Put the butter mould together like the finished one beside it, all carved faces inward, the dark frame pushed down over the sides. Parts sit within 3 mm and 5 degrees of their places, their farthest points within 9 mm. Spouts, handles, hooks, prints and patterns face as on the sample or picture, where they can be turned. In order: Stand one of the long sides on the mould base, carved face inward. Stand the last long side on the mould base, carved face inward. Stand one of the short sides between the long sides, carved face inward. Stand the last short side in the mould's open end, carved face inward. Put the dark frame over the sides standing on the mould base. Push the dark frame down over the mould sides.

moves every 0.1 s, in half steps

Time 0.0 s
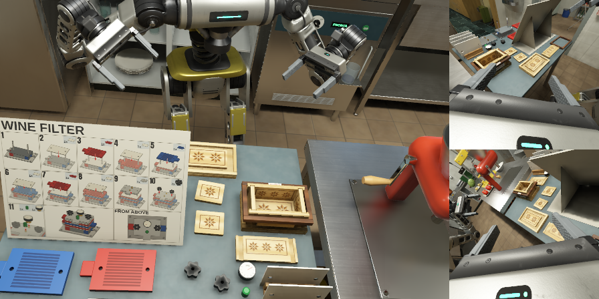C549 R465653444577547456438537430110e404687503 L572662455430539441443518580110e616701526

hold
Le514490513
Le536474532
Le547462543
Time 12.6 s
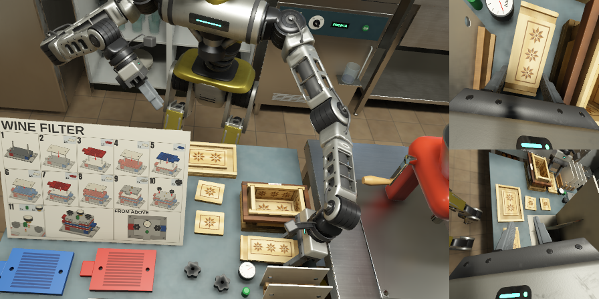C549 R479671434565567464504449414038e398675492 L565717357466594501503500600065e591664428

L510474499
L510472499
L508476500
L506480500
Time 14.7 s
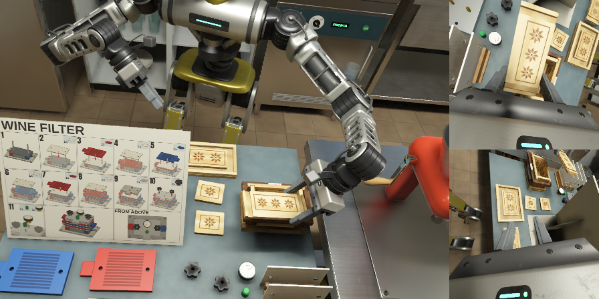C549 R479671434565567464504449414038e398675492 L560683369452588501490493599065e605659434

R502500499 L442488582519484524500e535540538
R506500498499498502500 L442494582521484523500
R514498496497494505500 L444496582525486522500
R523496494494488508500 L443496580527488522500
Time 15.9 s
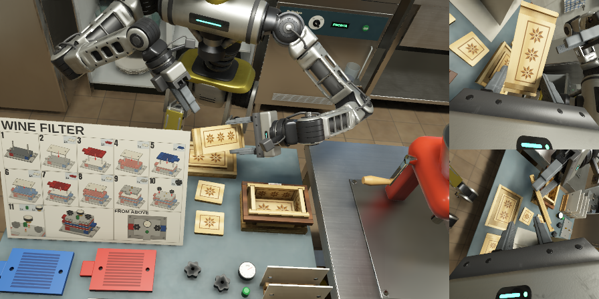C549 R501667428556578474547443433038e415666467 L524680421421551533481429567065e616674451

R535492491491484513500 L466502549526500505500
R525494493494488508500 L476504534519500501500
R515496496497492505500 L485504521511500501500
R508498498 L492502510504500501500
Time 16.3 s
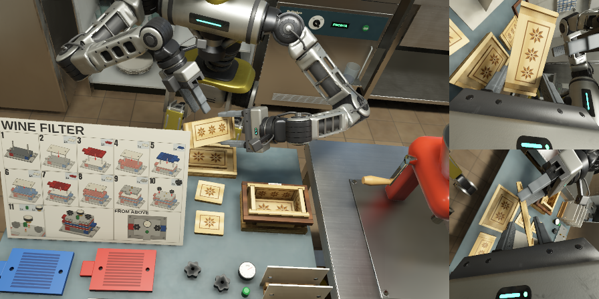C549 R506666427553581475556444439038e420662461 L519681427420546539482420558065e615677452

hold
hold
L502500499
R500502500
R502506499
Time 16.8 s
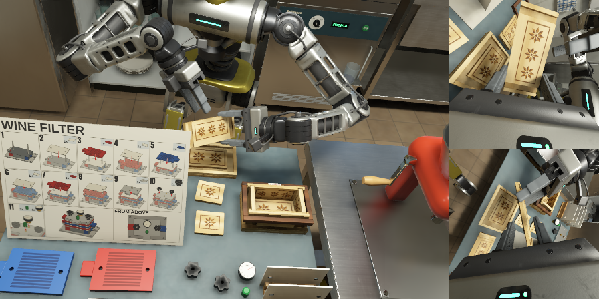C549 R506666427554581475556444439038e421662461 L520681427420546539482420558065e615677452

R506510498498500501500
R511514495
R515520494498502501500
R516524491
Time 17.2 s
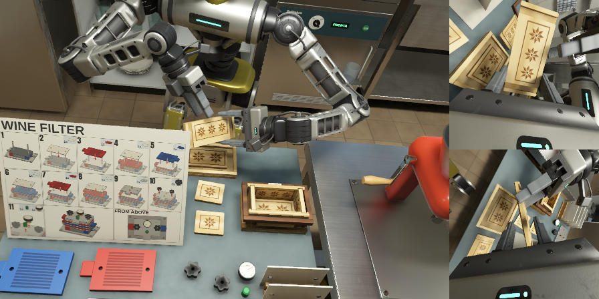C549 R508669426553581474556443439038e422664461 L520681427420546539482420558065e615677452

R517524493
R513520494
R511516495
R507512496
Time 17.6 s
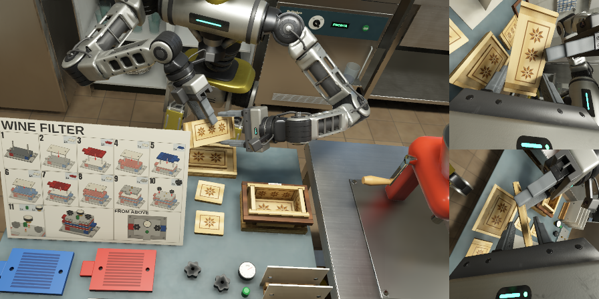C549 R511674424553581473556443439038e424666461 L520681427420546539482420558065e615677452

R503508497
hold
R502500499
R500500500500500500462
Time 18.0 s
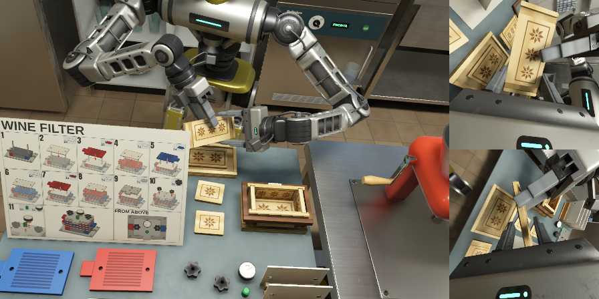C549 R512675424553580473556443439038e424666461 L520681427420546539482420558065e615677452

R500500500
hold
hold
L500500500500500500519
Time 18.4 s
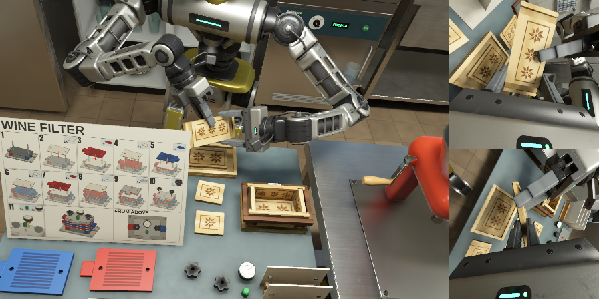C549 R512675424553580473556443439011e424666461 L520681427420546539482420558065e615677452

hold
hold
hold
hold
L505496496
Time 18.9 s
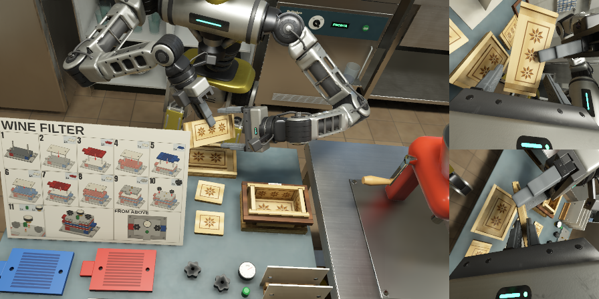C549 R512675424553581474556443439011e424666461 L520681427420546539482420558084e615677452

L512492492
R501502502502504499500 L522486488
R499506504506506500500 L527482484497500497460
R501514510512510499500 L529476476492498492460
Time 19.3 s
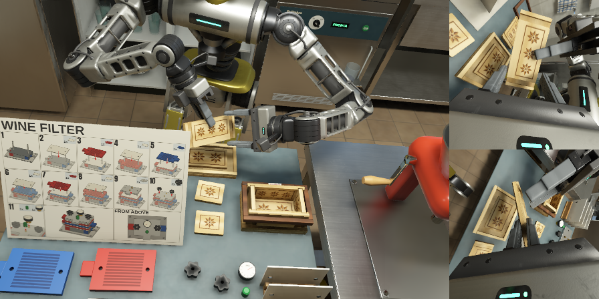C549 R512676425552581474554446435011e425666461 L525677424421548537481422559055e617674452

R502520514518516497500 L529472469489498489468
R500524516522522498500 L525470464485498483500
R501526518525524499500 L521468461482498480500
R501528520525524499500 L515472465482498480500
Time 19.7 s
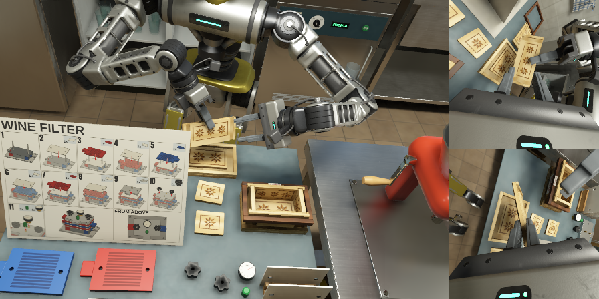C549 R512681428549585480541458419011e426669461 L530670416427562530470433568038e616668447

R503528520527524499500 L513476472485498481500
R503528520527524499500e512524505 L509482479489498489500
R501528520527526499500 L505490486492498494500
R501528520527526499500 L502496493
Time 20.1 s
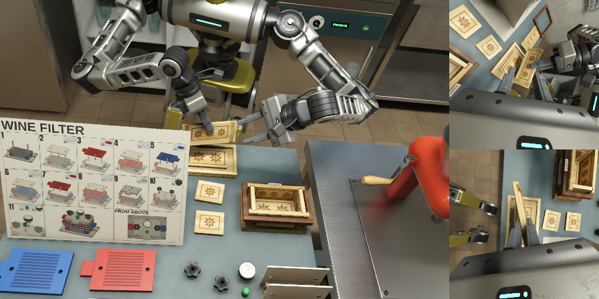C549 R513688433547588489523476406011e428673462 L532667412432570523464441572038e614665443

R503526520525524499500 L500498500499500498500
R503528520525524499500 L500500500
R503528518524522498500
R502526516520518499500
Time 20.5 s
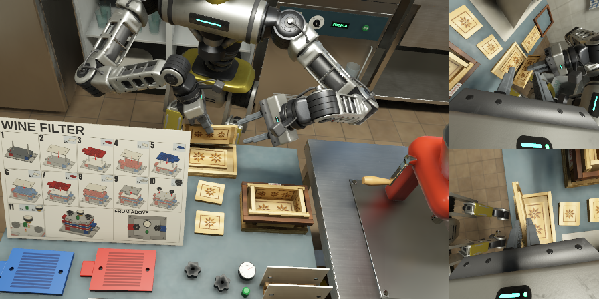C549 R514694437547588497506494400011e429678464 L532667412433570523464441572038e613664443

R501524512515514500500
R500518506508508500500
R501512502504504499500
R501508502
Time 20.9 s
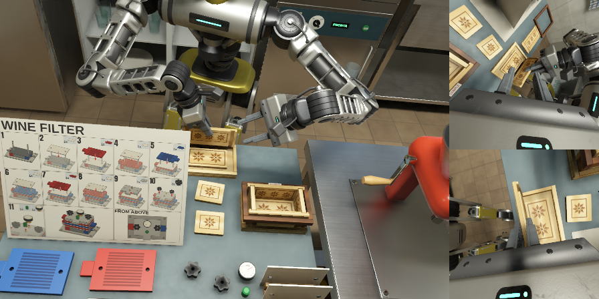C549 R514698438547588500500500400011e429680466 L532667412433570523464441572038e613664443

hold
hold
hold
R498500501501500502500
R498502501501500504500
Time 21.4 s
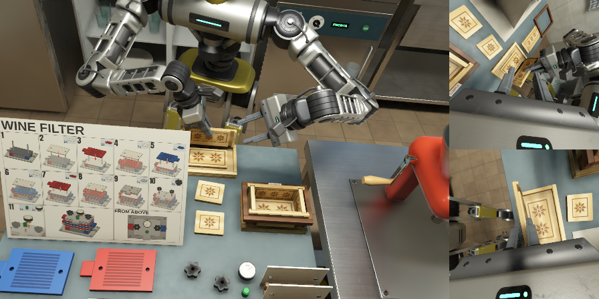C549 R513698439546589500500500400011e429680466 L532667412433570524464441572038e613664443

R500506500500500506500
R500512500500500506500
R500514500
R502516499501500502500
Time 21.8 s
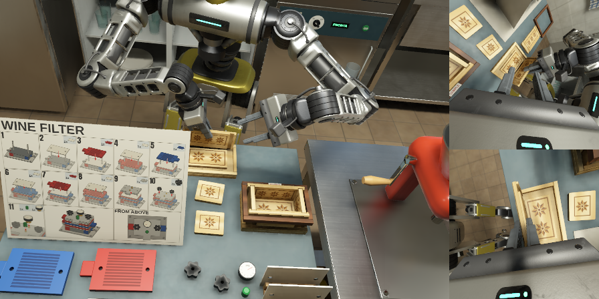C549 R513701439543590500500500400011e430680465 L532667412433570523464441572038e613664443

R504510499
R504504501
R500504500500500494500
R496508499499500490500
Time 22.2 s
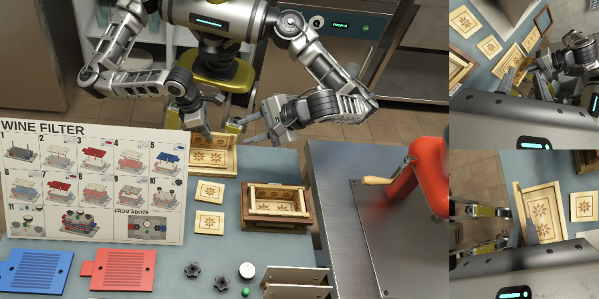C549 R514702439545589500500500400011e430681466 L532667412433570523464441572038e613664443

R496510499500500492500
R498512501
hold
hold
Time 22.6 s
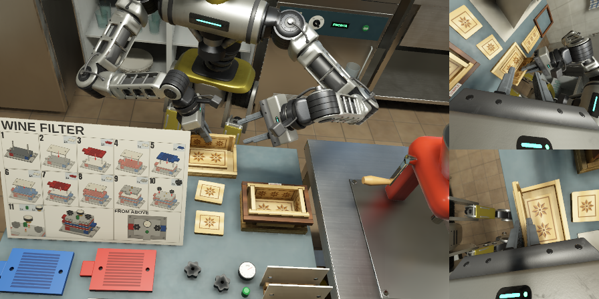C549 R514704439547588500500500400011e428683468 L532667412433570523464441572038e613664443

hold
R498500501500500500514
hold
R500500500
hold
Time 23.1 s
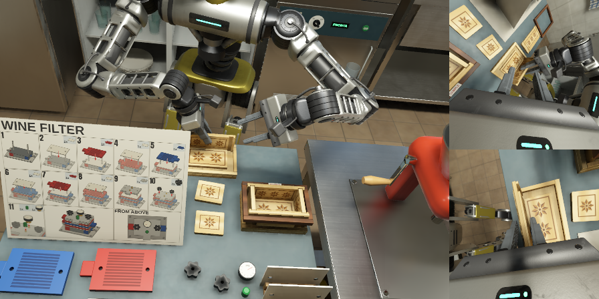C549 R513704439547588500500500400025e428683468 L532667412433570523464441572038e613664443

R500496500
R500488500
R498474499
R491460498
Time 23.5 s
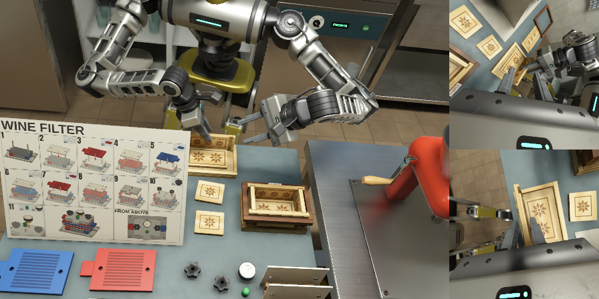C549 R513701438547588500500500400025e428682467 L532667412433570523464441572038e613664443

R479454498500500500540
R459454495500500500540
R438462492500500500540
R420478489499500498528e448494529
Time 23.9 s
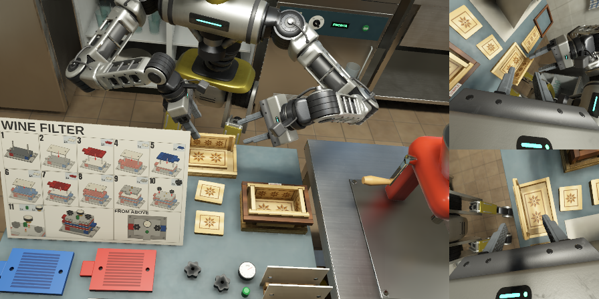C549 R504692437547588500500500400072e422677467 L532667412433570523464441572038e613664443

R408494488e441502543
R404508489
R401516488501500498500
R401522488
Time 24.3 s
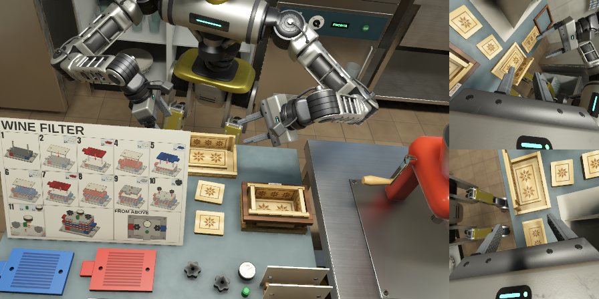C549 R483692434549587500500500400092e409677478 L532667412433570523464441572038e613664443

R401526488
R403530487500500500500
R411530487
R425530489500500500500
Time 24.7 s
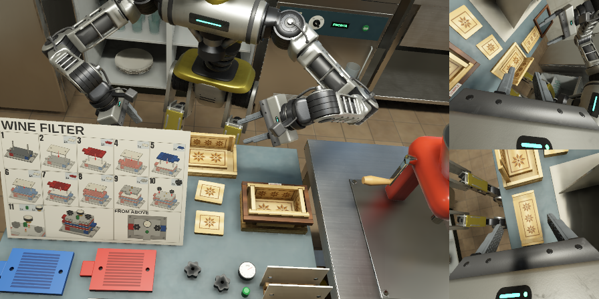C549 R462699432550587500500500400092e400676489 L532667412433570523464441572038e613664443

R442526493
R461520494500500500500
R478512496
hold
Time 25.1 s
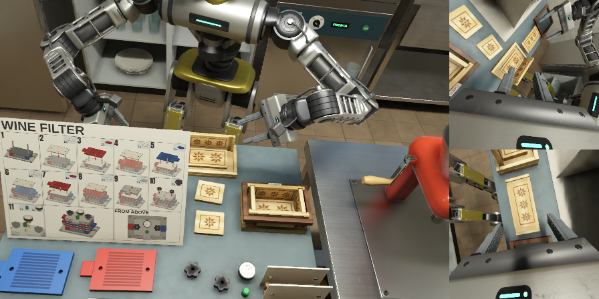C549 R452703430550587500500500400092e397676494 L532667412433570523464441572038e613664443

hold
hold
R502506501
R504514501
R508522500
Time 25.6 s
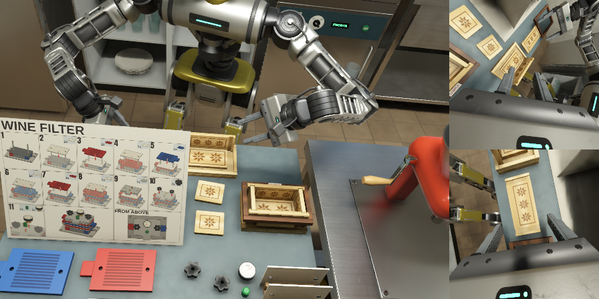C549 R453705430550587500500500400092e397676494 L532667412433570523464441572038e613664443

R510528499
R511532501
R508532500
R506530500
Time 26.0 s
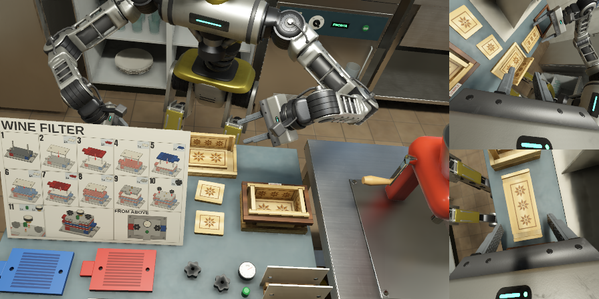C549 R455712430550587500500500400092e399679495 L532667412433570523464441572038e613664443

R502528501
R502522499
R502518499
R500514500
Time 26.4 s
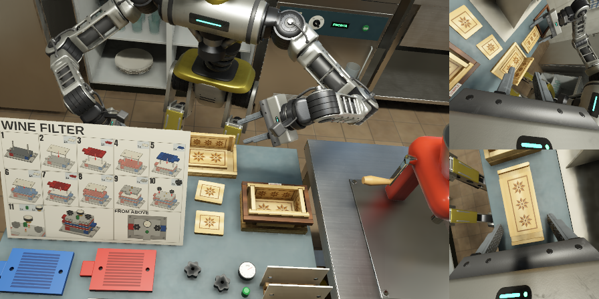C549 R456717430550587500500500400092e399681495 L532667412433570523464441572038e613664443

R500508500
hold
hold
R500500500500500500460
R500500500500500500460
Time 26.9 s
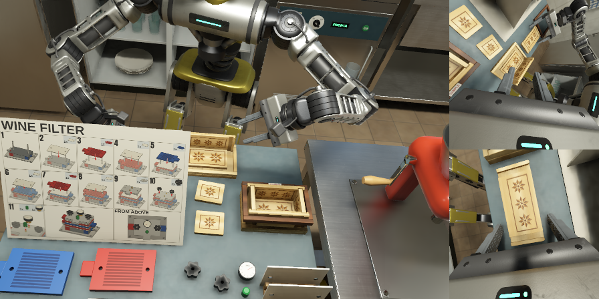C549 R456717430550587500500500400084e400681496 L532667412433570523464441572038e613664443

R500500500500500500460
R500500500500500500490
R500498500500500500490
R500492500500500500490
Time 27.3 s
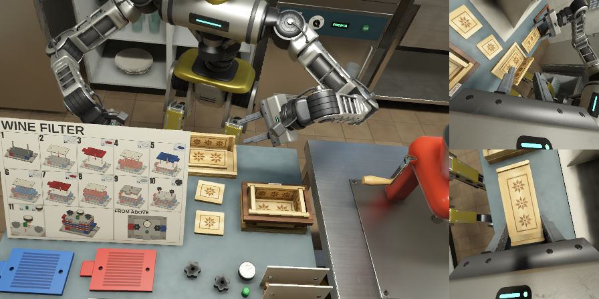C549 R456717430550587500500500400065e400681496 L532667412433570523464441572038e613664443

R501484498
R504474493498498499500
R511466487493496498500
R522464475487494497500
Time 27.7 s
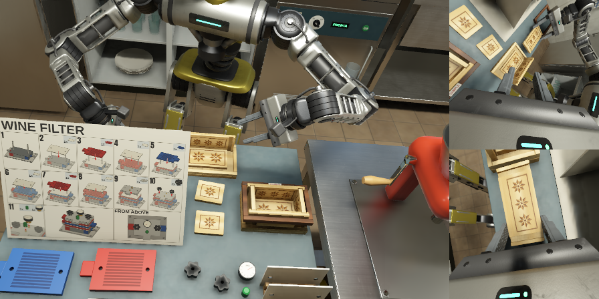C549 R457711428550586498502496400065e400680494 L532667412433570523464441572038e613664443

R534464464482492496500
R545466461476488494500
R552470461471486493500
R556470468469486494500
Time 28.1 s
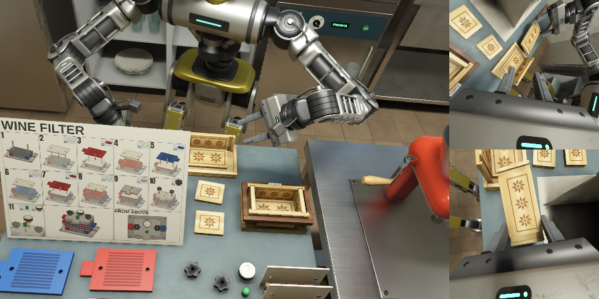C549 R468704420554583486510477403065e403680488 L532667412433570523464441572038e613664443

R558470476469484494500
R557468482469484492500
R558466486469484492500e520514488
R559464490469486494500e522514488
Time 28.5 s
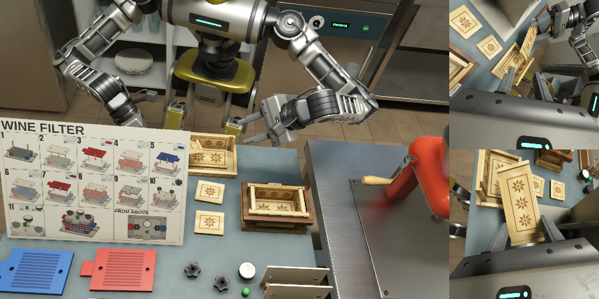C549 R481697416561575475520454413065e407682484 L532667412433570523464441572038e613664443

R559462490469486494500
R558460492469484492500
R557458495471484491500 L498500501
R557458497471484491500 L490500503
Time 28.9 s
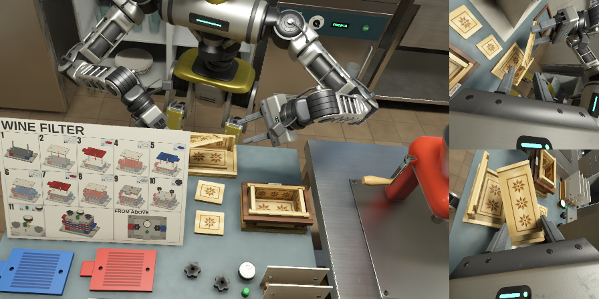C549 R492689415567566467526437427065e412684481 L532667412433570524464441572038e613664443

R555458497471484493500 L479500506
R549460499473486493500 L469500508
R541464499478490494500 L465500509
R530474502484492496500 L467500509
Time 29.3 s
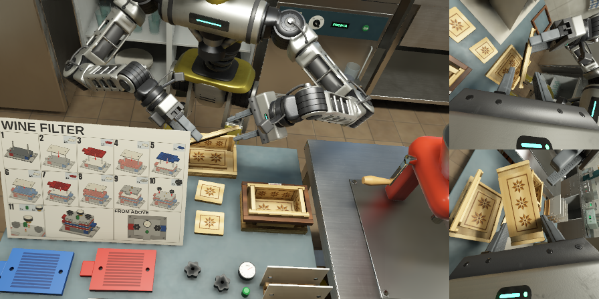C549 R504680414574555461529421446065e416685478 L524667414433570524464441572038e610665440

R519482501489494497500 L475500507
R508492500 L486500504
hold
R500500500
hold
L500500500
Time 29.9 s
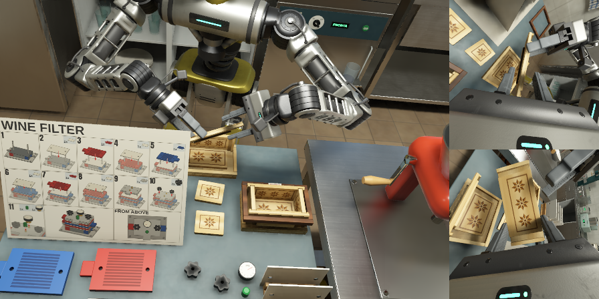C549 R506678414576552461529419449065e417685477 L522667414433570523464441572038e608666439

L497504503
L493508504
L487514506
L481518507
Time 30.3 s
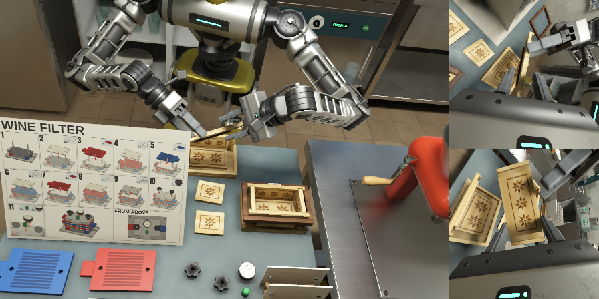C549 R506678414576552461530419449065e417685477 L520669415433570523464441572038e608667439

L479520508
L479520508
L483518505
L486514504
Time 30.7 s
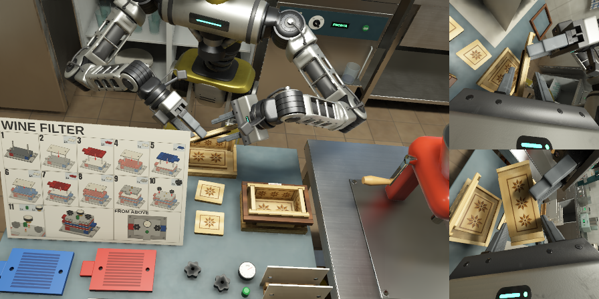C549 R506678414576552461530419449065e417685477 L516673417433570524464441572038e606669438

L490510503
L495506504
L497504503
hold
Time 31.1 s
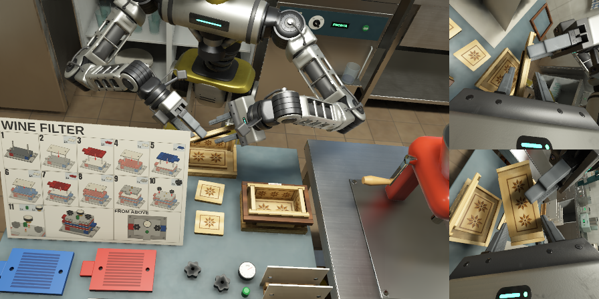C549 R506678414576552461530419449065e417685477 L514675417433570523464441572038e606670438

hold
L500498500498500501462
hold
hold
